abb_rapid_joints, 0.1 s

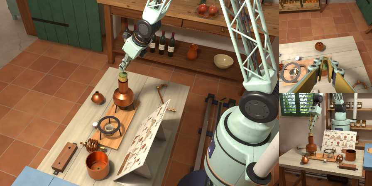R joints 17 28 132 -1 -6 0, 694 -201 350, 42 -13 -90, -29 -96 0, 12. Torso joints 220. Camera 281 789 1195, 22 -68 -70, -94 -33 3
MoveAbsJ [16.9,27.8,132.4,-0.6,-6.4,0.4], vmax, fine, tool0;
g_MoveTo 12.4;
Set_torso [219.6];

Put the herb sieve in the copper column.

MoveAbsJ [16.9,28.3,132.5,-0.6,-7.1,0.4], vmax, fine, tool0;
g_MoveTo 0.2;
